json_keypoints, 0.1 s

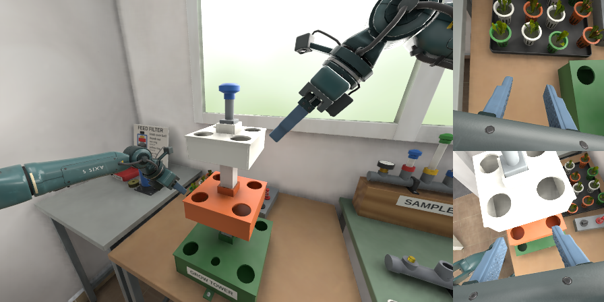R 442 -114 430, 30 54 -79, 87 -49 0, 66. L 644 182 157, 45 -37 -81, -63 -77 0, 46. Base. Head 0 20. Camera 123 0 501, 94 0 -34, 0 -100 0
{"right": {"points": [406.1, -178.5, 524.1, 404.4, -92.8, 429.7, 479.5, -135.1, 429.3]}, "left": {"points": [590.6, 226.8, 254.9, 623.7, 157.0, 157.4, 665.3, 207.7, 157.2]}, "base": [0.0, 0.0, 0.000], "head": [-0.002, 0.351]}

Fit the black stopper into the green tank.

{"right": {"points": [432.7, -200.1, 483.1, 434.8, -113.5, 389.5, 508.4, -158.4, 389.4]}, "left": {"points": [590.5, 226.7, 255.0, 623.7, 156.9, 157.4, 665.2, 207.7, 157.3]}, "base": [0.1, 0.1, 0.000], "head": [-0.001, 0.352]}
